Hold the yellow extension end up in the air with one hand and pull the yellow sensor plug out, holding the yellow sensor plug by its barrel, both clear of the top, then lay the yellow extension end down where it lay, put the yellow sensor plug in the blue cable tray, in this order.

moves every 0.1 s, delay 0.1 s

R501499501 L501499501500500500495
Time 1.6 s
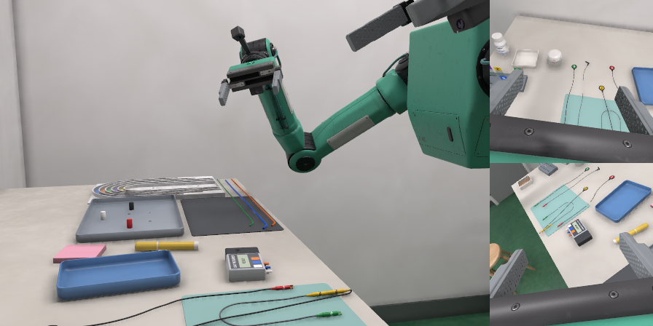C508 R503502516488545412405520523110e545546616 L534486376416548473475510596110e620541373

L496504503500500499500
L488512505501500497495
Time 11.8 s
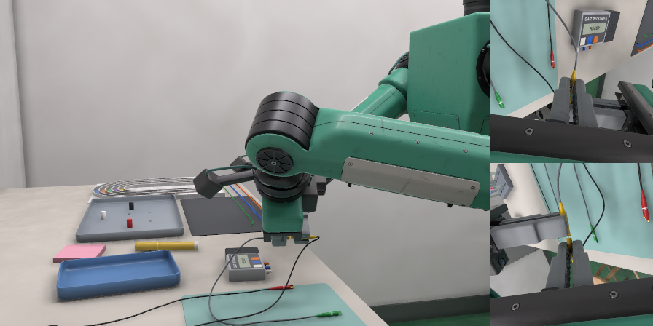C508 R522551418500563423502577563005e545544547 L513553420504575566500434575005e602524368

R509499501
R508499501
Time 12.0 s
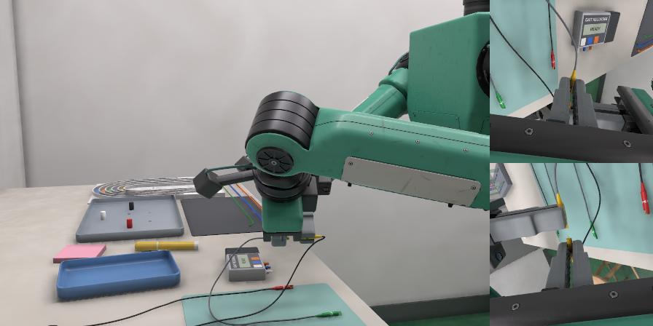C508 R524551418500563423502577563005e545544547 L513553420503575566500434575005e602524368

R505498501
hold
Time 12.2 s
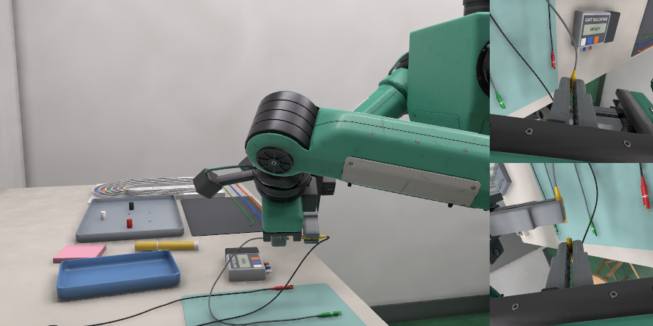C508 R525551418500563423502577563005e546545547 L513553420503575566500434575005e602524368

hold
R501499501
R502500501 L502499501
R506503502499501502500 L507503502497499500500
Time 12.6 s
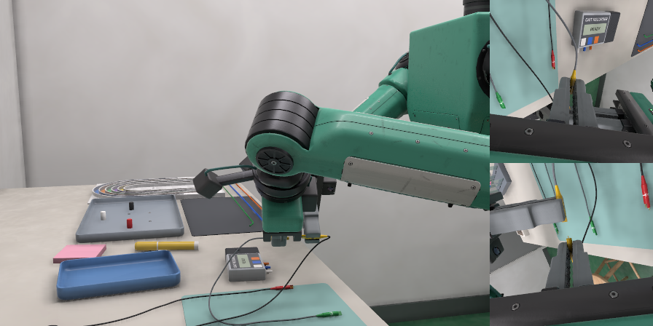C508 R525551418501563423502577563005e546545547 L513553420503575566500434575005e602524368

R512506502500502505500 L513509504493498499500
R519511502500504508500 L518514505488497499500
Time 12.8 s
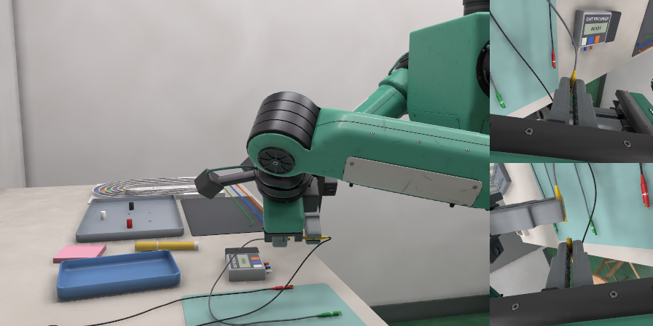C508 R526552418499563422501578563005e546546547 L514553420503576565499435576005e603524368

R523515503500505511500 L519516504484496498500
R523519504501506513500e504508507 L518516504482495498500
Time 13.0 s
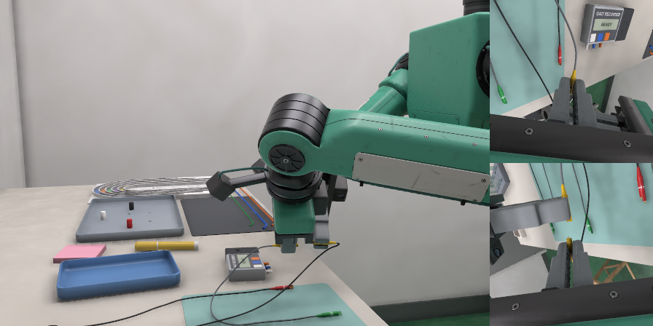C508 R530554418494563423499578563005e547548549 L517557421503581559497441581005e606522367

R521519503501506513500e502504506 L515515504482495498500
R518516503500506512500e506508502 L513514503482496498500
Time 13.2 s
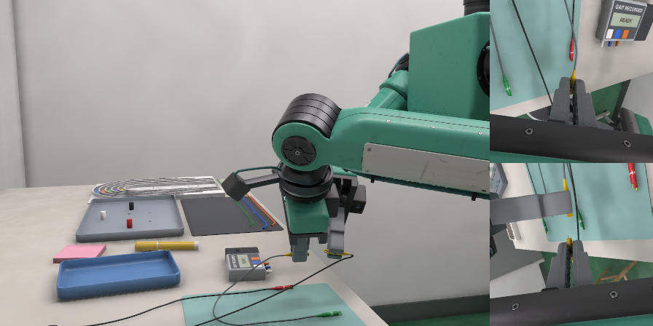C508 R535558419485562423494577564005e549551550 L521560422502588547493453588005e608519365

R514513502500505511500 L511513502481496498500
R508509502501504509500 L510513502481495498500
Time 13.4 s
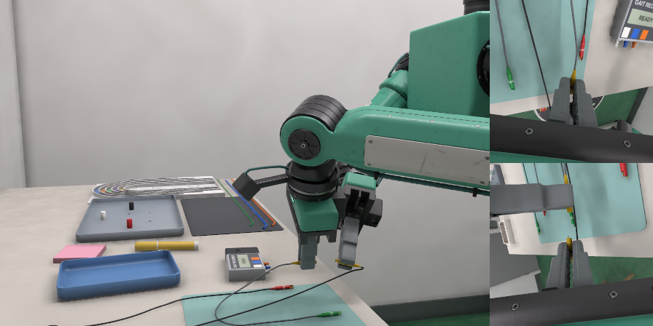C508 R539562419476561424490576564005e550552551 L524564422502594535490465593005e608519365

R505505502500503506500 L509513503482495498500
R503502501500502503500 L507512503484496498500
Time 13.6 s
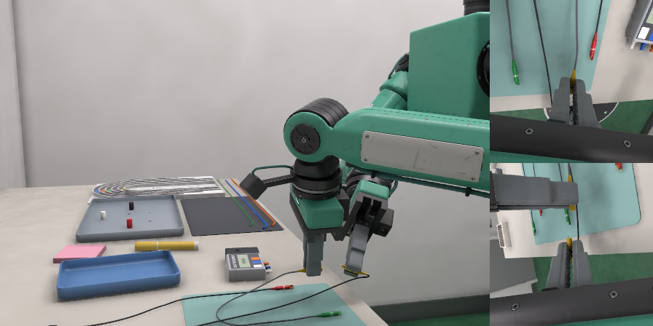C508 R540564420469559425487575565005e552554551 L526567422502598522486479597005e606520366

L506511502485497498500
L505511502488497498500
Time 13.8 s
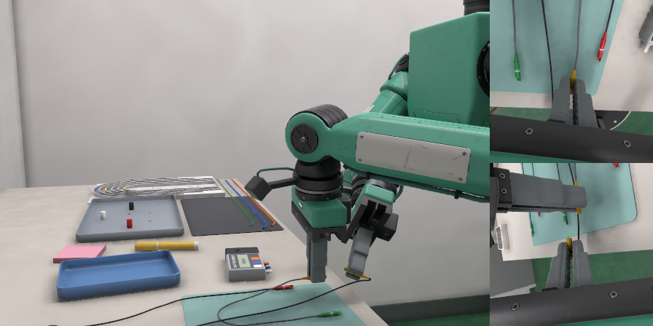C508 R541565420466558426486575565005e553555551 L527569423503599510483491598005e604522367

L503510501490497499500
L503509501493498499500
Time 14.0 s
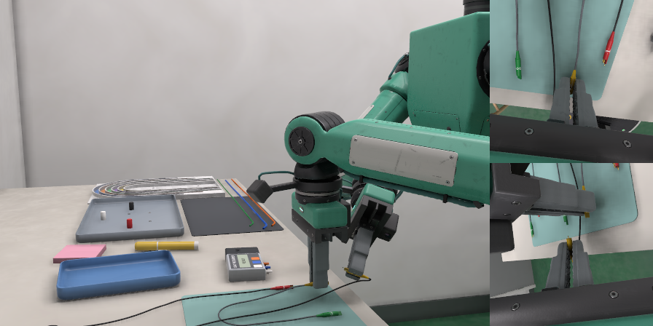C508 R541565420466558426486575565005e553555551 L528572423504600500481500598005e601524369

L502507501
L501503501499500500500
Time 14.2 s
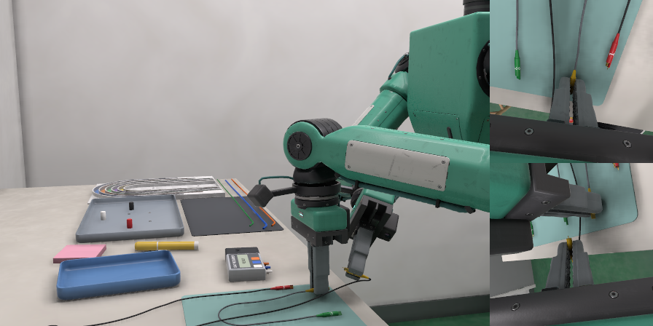C508 R541565420466558426486575565005e553555551 L528574423505600495479506598005e600525370

L501500501
hold
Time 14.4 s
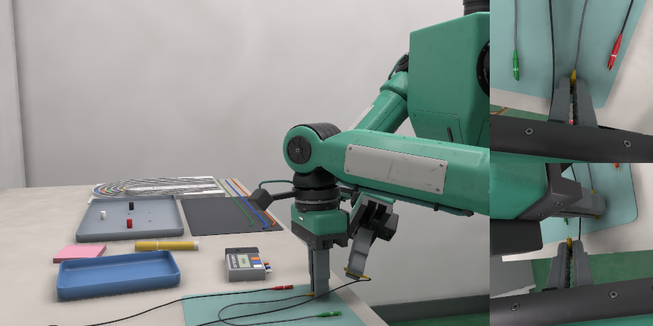C508 R541565420466558426486575565005e553555551 L528575423505600494479507598005e600526370

hold
L501499501500500500510
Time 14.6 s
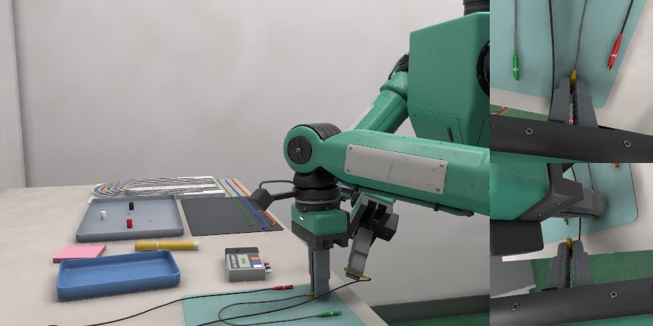C508 R541565420466558426486575565005e553555551 L528575423505600494479507598005e600526370

L501499501500500500509
L500498501
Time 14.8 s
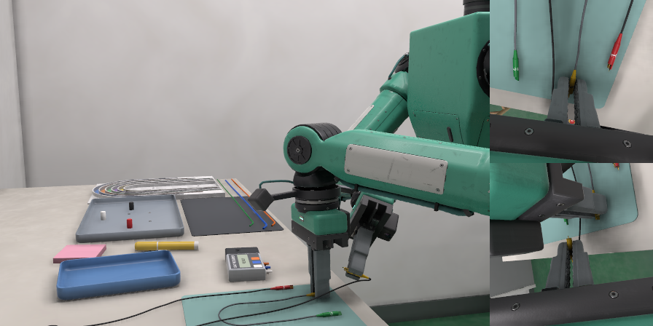C508 R541565420466558426486575565005e553555551 L528575423505600494479507598015e600526370

L498492499498500502500
L495484497497501505500
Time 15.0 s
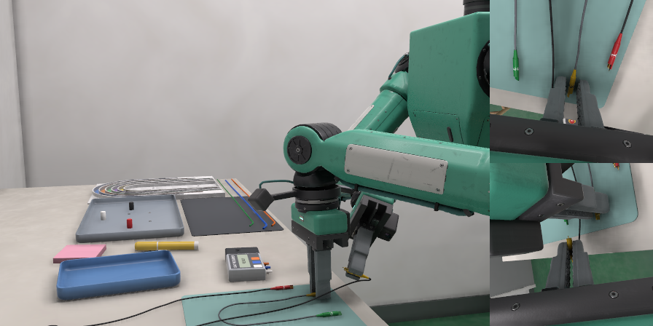C508 R541565420466558426486575565005e553555551 L528575423505600494479507598014e600526370

L491475493495501508500
R501497501 L488468487494501511500
